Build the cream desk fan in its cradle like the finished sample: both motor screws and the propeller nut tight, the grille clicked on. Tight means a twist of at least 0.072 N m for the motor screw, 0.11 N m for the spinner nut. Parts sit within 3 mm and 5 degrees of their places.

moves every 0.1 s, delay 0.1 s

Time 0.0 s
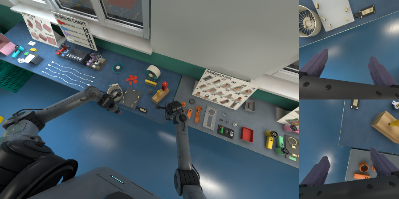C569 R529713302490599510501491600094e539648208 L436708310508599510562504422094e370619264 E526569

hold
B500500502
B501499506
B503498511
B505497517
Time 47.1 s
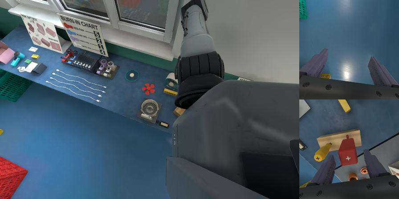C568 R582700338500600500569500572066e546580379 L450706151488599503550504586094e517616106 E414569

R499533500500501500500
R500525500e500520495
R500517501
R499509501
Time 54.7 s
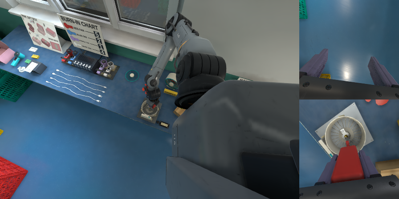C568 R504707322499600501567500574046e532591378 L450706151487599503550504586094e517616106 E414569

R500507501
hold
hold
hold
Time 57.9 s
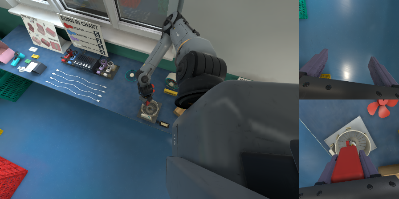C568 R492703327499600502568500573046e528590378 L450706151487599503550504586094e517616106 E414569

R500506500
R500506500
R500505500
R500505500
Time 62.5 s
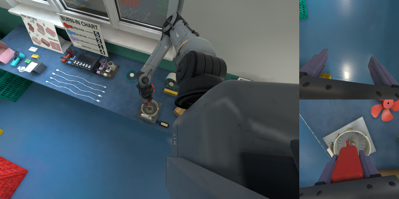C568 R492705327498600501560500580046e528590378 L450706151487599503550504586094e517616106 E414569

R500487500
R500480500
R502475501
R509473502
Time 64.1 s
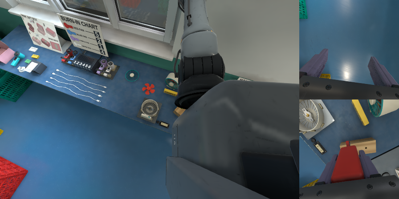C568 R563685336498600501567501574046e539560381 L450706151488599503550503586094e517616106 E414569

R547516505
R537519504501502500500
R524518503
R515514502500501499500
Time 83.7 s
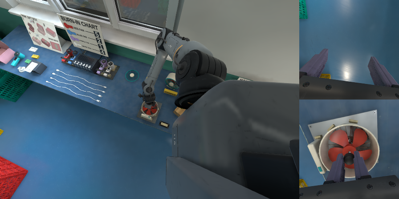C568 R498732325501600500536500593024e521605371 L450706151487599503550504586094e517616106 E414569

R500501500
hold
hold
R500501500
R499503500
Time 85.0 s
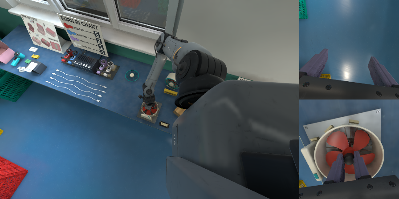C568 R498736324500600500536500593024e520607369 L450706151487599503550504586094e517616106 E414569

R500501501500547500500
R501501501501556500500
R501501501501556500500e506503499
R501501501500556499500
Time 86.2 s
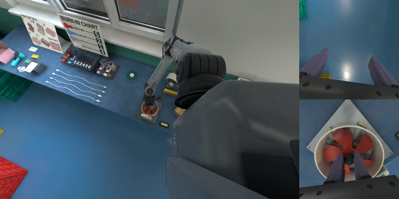C568 R499736324501600500539500408024e533612368 L450706151488599503550504586094e517616106 E414569

R499501499500556500500
R499501499500556500500
R499501500501557500500
R499501500501556500500
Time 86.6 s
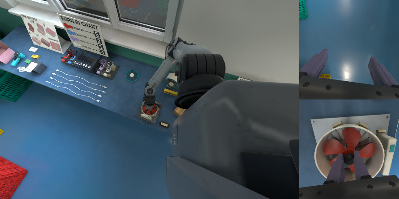C568 R499736324501600500457500410024e538614366 L450706151488599503550504586094e517616106 E414569

R498501500500556500500
R498501500501556500500e513507492
R498501501501554500500
R499501501500543500500
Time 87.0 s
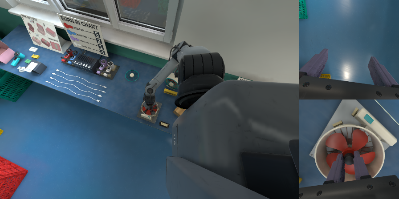C569 R500740321500600500404500473024e546620359 L450709148488599503551504586094e517619103 E414569

R498501500500532500500e523514484
R498501500500527500500e537522470
R499501500500526500500e542525459
R498501500501530500500e543528444
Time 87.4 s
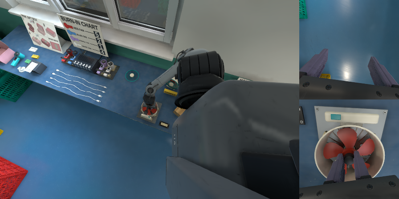C568 R498736324500600499403501523024e558625351 L450706151488599503550503586094e517616106 E414569

R498501501501537500500e541531429
R498501501500543500500
R498501502500546500500
R499501502501549500500
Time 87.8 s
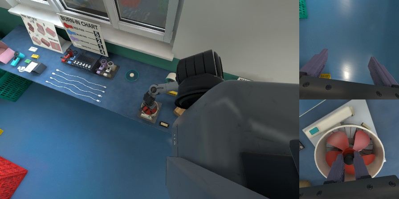C568 R498736324501600500432501573024e572637318 L450706151488599503550504586094e517616106 E414569

R499501502501553500500e496514412
R499501502500552500500e484509415
R500501501500534500500e485504448
R501501501501512500500
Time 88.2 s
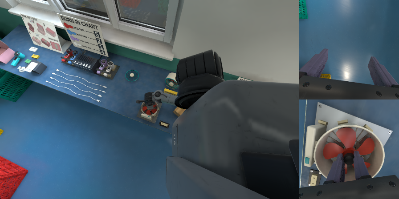C569 R499740321501600499500501600024e569645283 L450709148487599503551504586094e517619103 E414569

hold
R500501501500500500500
hold
hold
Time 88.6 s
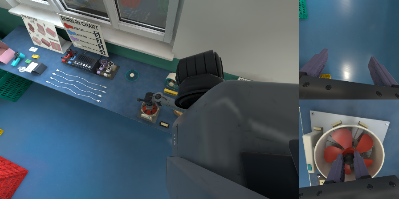C569 R499740321501600499506500600024e569645282 L450709148487599503551504586094e517620103 E414569

R501500500500500500500
hold
hold
hold
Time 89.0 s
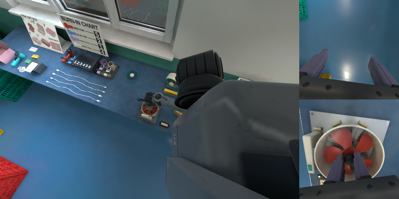C569 R499740321500600499506500600024e569645281 L450709148487599503551504586094e517620103 E414569

R501500500500500500500
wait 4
R501500500500499500514
R501500500500499500510
hold
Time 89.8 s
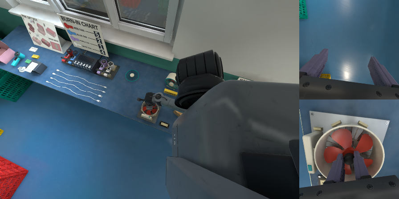C569 R500740321500600499507500600029e569645281 L450709148487599503551504586094e517620103 E414569

hold
R497500500500486500500e500500504
R497500500500463500500e502500510
R498500500500449500500
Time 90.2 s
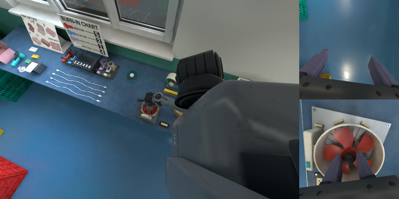C569 R499740321501600500481500598034e570645283 L450710148487599503551504586094e517620103 E414569

R500500500500446500500
R500500501500446500500
R500500500499446500500e507495545
R500500499499446500500
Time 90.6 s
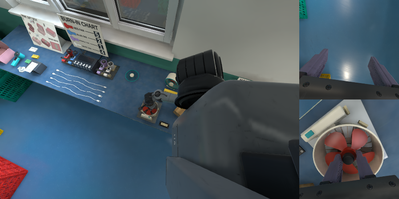C569 R499740321501600500414501552034e574643301 L450710148488599503551504586094e517620103 E414569

R501500500499446500500
R501500500499446500500e496489550
R500500500499446500500
R500500500499446500500
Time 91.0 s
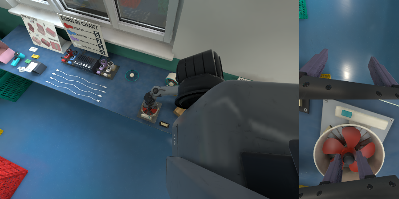C569 R500740321501600501404501471034e572638323 L450709148488599503551504586094e517619103 E414569

R500500500499446500500
R500500500499446500500
R500500501499446500500
R500500500499446500500e475484536
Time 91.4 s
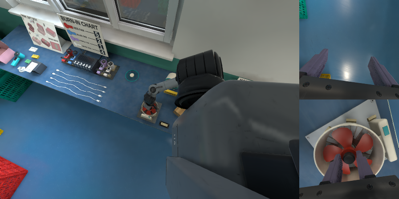C569 R500740321500600500457500410034e565631341 L450709148488599503551504586094e517620103 E414569

R499500500499446500500
R499500501500446500500
R500500500500446500500
R500499499499446500500
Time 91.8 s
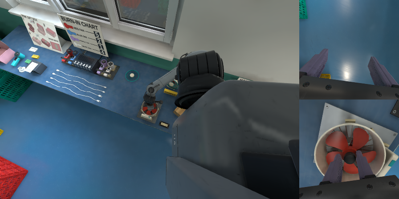C569 R500740321500600500538500408034e554625353 L450710148488599503551504586094e517620103 E414569

R499499500499446500500
R499500500500446500500
R500500500500446500500
R500500500500446500500
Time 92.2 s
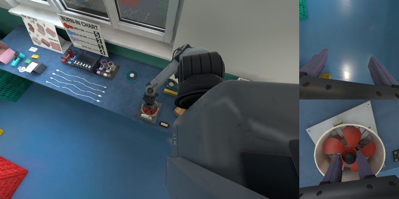C569 R500740321500600500594500466034e546621359 L450710148488599503551504586094e517620103 E414569

R500500500500446500500
R500500499499458500500
R500500500500480500500
hold
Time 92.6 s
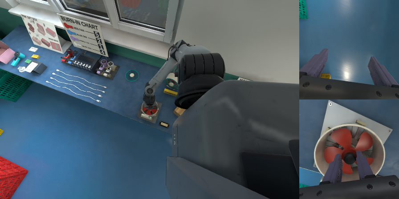C569 R499740321500600500597500524034e541619362 L450710148487599503551504586094e517620103 E414569

hold
hold
R500500500500500500466
hold
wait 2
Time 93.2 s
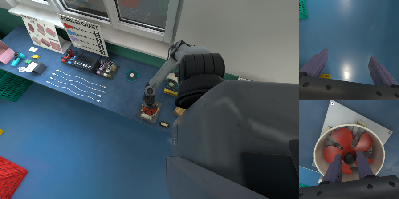C569 R500740321500600500597500524033e541619362 L450710148488599503551504586094e517620103 E414569

hold
hold
R500500500500513500500
R500500500500535500500
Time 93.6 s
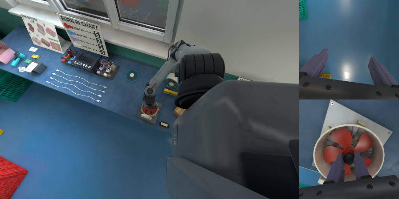C569 R500740321501600500598499522025e541619361 L450710148488599503551504586094e517620103 E414569

R500500500500550500500
R500500500500554500500
R499500500500554500500
R499500500500554500500
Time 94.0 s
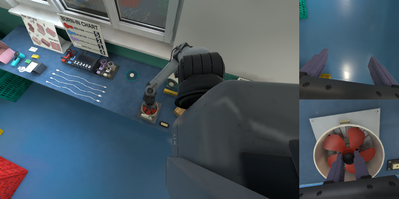C569 R500740321501600500587499450025e548622358 L450710148488599503551503586094e517620103 E414569

R499500500500555500500
R500500500500555500500
R500500500501555500500
R499500500501554500500
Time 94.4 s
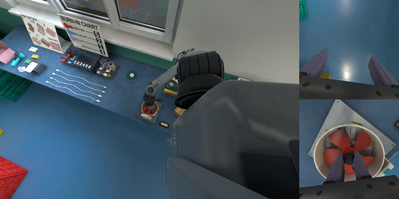C569 R500740321500600500521500402025e557627351 L450710148488599503551504586094e517620103 E414569

R499500500500554500500
R499500501500554500500
R499500501501554500500
R499500501501555500500
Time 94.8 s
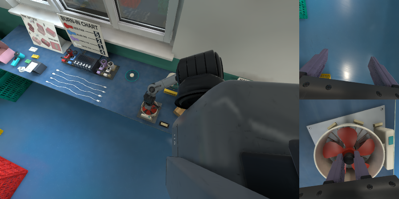C569 R500740321501600499442500418025e567633337 L450710148488599503551504586094e517620103 E414569

R499500501501555500500
R499500501501554500500
R500500501501554500500e509514453
R500500501501554499500
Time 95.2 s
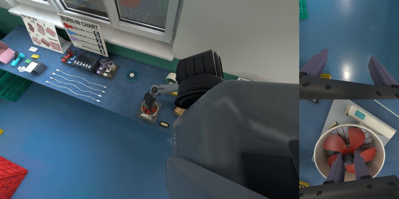C569 R499740321500600500401500489025e574640316 L450710148488599503551504586094e517620103 E414569

R500500502500554499500
R500500502500554500500e498508453
R501500501501554500500
R500500502501553499500
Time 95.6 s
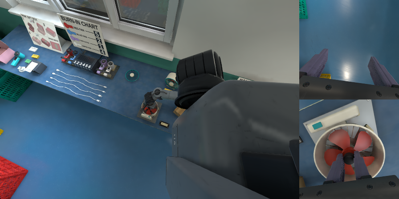C568 R498737324500600500425500566025e572640298 L450706151487599503550504586094e517616106 E414569

R500500502500553499500e485504451
R501500501500554500500
R501500501500542500500e489501473
R501500501500520500500
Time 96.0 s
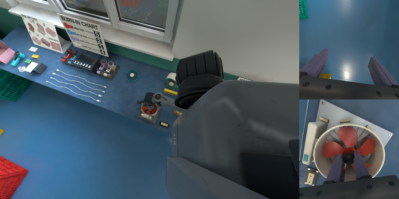C569 R499740321501600500497500600025e567645277 L450710148487599503551504586094e517620103 E414569

hold
hold
R501500501500499500515
R501500501500499500509
hold
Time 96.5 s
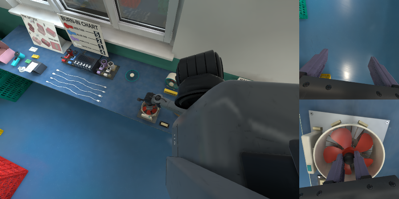C569 R499740321500600500507500600025e567645277 L450709148487599503551504586094e517620103 E414569

hold
hold
hold
R498500499500495500500
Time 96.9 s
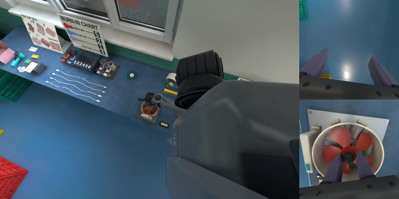C569 R500740321501600500506500600034e567645277 L450709148488599503551504586094e517619103 E414569

R499500500500475500500
R500500501500454500500e514498531
R500500501500445500500
R500500500499443500500e512497542
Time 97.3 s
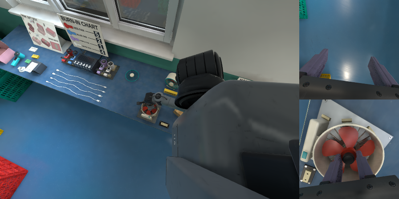C569 R500740322501600501451500587034e572644289 L450710148488599503551503586094e517619103 E414569

R499500498499443500500
R500500499499444500500e505493548
R500500500499444500500
R500500501499443500500
